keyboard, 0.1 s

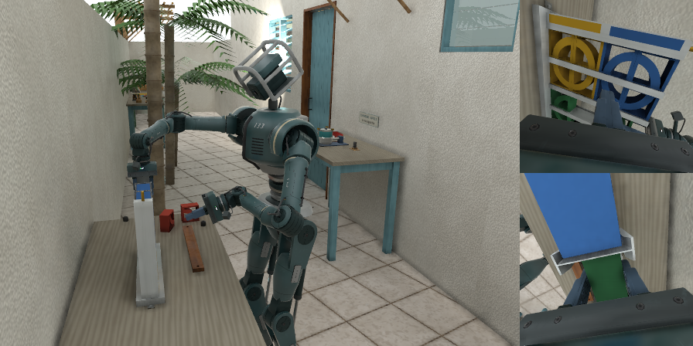R -459 531 1594, 0 100 1, -96 1 -27, 48. L -265 590 1481, -92 32 -23, -31 -95 -7, 0. Base. Camera 865, 0 27 96, 100 0 0

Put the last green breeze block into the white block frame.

R> f1 x10 L> a12 r4 w19
